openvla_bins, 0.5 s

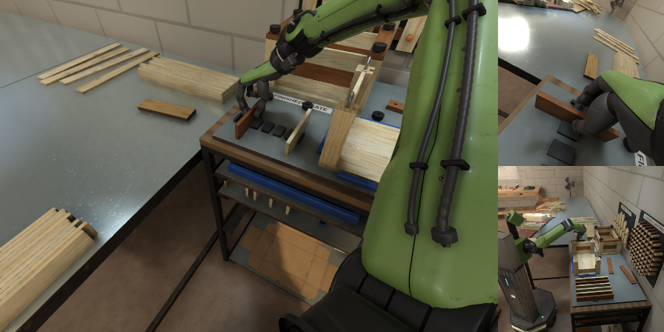R 8 -148 638, -7 77 64, -88 -35 33, 14, tips 15 33 124, 24 61 125, 6 61 125, -10 40 66. Base. Head -35 47. Camera 1260, 0 -68 -73

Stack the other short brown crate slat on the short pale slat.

128 128 128 128 128 128 12 128 130 128 128 122 128 128 123 128 128 128 128 128 128 128 128 128
